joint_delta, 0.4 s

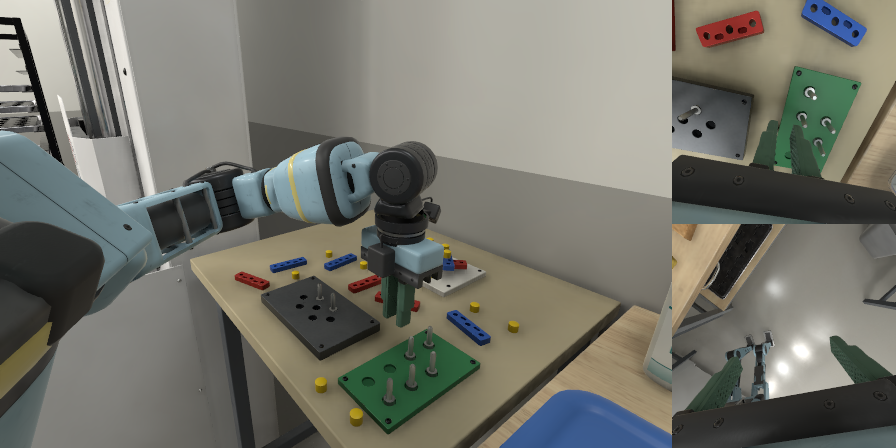R joints 11 126 38 100 -52 99 -150, 416 -378 296, 0 0 -100, 0 -100 0, 110. L joints 71 81 -33 114 89 -104 65, 403 455 70, -1 -1 -100, 58 -81 0, 17. Torso joints 406. Base. Camera 317 -4 388, 0 93 -36, 100 -1 -2

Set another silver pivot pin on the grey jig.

R502500501499501502500500 L553436468486472463529500 T499 B500500500
